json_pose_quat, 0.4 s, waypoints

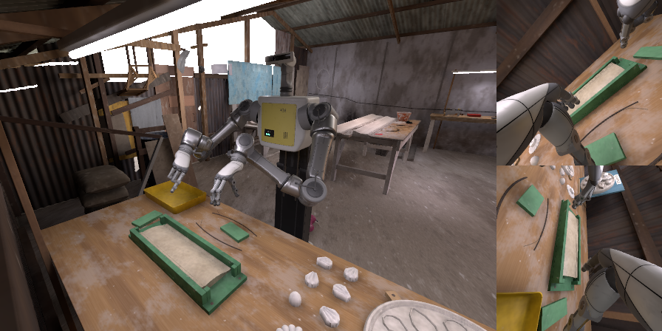R 670 -172 980, 43 -30 -85, 57 82 0, 74, tips 9 -10 133, 16 113 134, 6 47 80, -10 43 71. L 594 77 969, 12 12 -99, -99 -2 -12, 104, tips 9 10 133, 25 -112 135, 6 -113 135, -11 -113 131. Base. Camera 1134 666 1382, -71 -62 -33, -65 76 0
{"right": {"position": [0.670, -0.172, 0.980], "rotation": [0.262, 0.287, 0.918, -0.082], "gripper": 0.074, "thumb": [0.009, -0.010, 0.133], "index": [0.016, 0.113, 0.134], "middle": [0.006, 0.047, 0.080], "ring": [-0.010, 0.043, 0.071]}, "left": {"position": [0.594, 0.077, 0.969], "rotation": [0.085, -0.713, 0.696, -0.001], "gripper": 0.104, "thumb": [0.009, 0.010, 0.133], "index": [0.025, -0.112, 0.135], "middle": [0.006, -0.113, 0.135], "ring": [-0.011, -0.113, 0.131]}, "base": [0.000, 0.000, 0.000]}

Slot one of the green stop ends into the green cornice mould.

{"right": {"index": [0.017, 0.112, 0.134]}, "left": {"position": [0.574, 0.075, 0.960], "rotation": [0.110, -0.677, 0.723, 0.085], "middle": [0.007, -0.113, 0.135]}}
